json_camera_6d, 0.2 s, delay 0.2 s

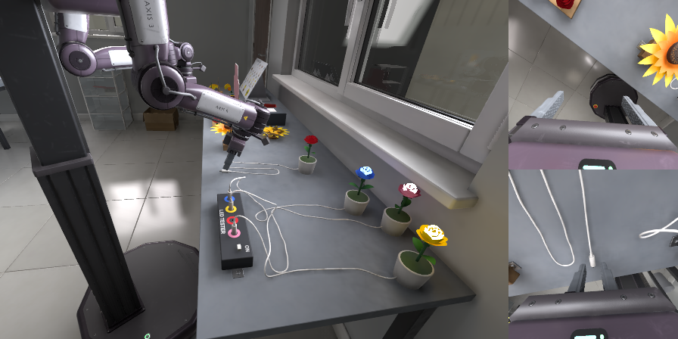R -98 -20 856, -41 78 47, -2 50 -86, 26. L -294 -286 1037, -5 86 50, 65 41 -64, 110. Base. Camera 456, 5 -86 -50
{"right": {"position": [-0.098, -0.020, 0.856], "rotation": [0.912, 0.366, 0.187, -0.025, 0.505, -0.863], "gripper": 0.026}, "left": {"position": [-0.294, -0.286, 1.037], "rotation": [0.757, -0.294, 0.584, 0.652, 0.409, -0.639], "gripper": 0.110}, "base": [0.000, 0.000, 0.000]}

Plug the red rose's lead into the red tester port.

{"right": {"position": [-0.098, -0.006, 0.866], "rotation": [0.908, 0.373, 0.190, -0.025, 0.501, -0.865], "gripper": 0.026}, "left": {"position": [-0.294, -0.286, 1.037], "rotation": [0.757, -0.295, 0.583, 0.652, 0.409, -0.638], "gripper": 0.110}, "base": [0.000, 0.000, 0.000]}
